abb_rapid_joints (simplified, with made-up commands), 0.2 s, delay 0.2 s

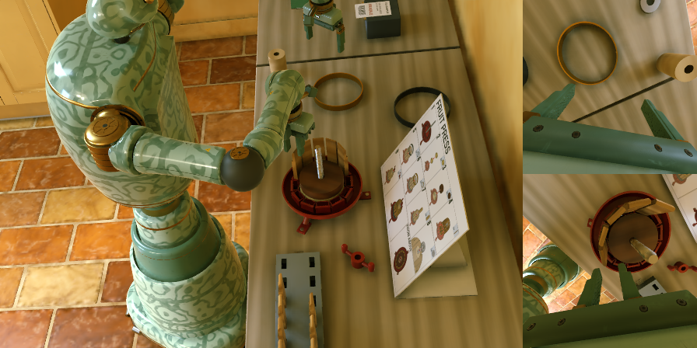R joints 97 23 -96 105 -122 101 -14, 425 -59 194, 0 0 -100, 90 -43 0, 28. L joints 108 60 -121 86 -106 84 -130, 495 421 152, 0 0 -100, -79 62 0, 110. Torso joints 368. Base. Camera 602 -1290 1489, -15 66 -74, 99 7 -13
T_ROB_R: MoveAbsJ [97.1,23.3,-96.4,104.9,-121.6,101.3,-14.2], v10, fine, tool0;
T_ROB_R: g_MoveTo 28.1;
T_ROB_L: MoveAbsJ [108.1,60.1,-120.9,85.9,-106.0,83.5,-129.6], v10, fine, tool0;
T_ROB_L: g_MoveTo 110.0;
Set_torso [368.1];
Set_base [0.0,0.0,0.0];

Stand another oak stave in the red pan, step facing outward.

T_ROB_R: MoveAbsJ [100.0,41.3,-99.6,115.5,-120.3,99.2,-28.3], v400, fine, tool0;
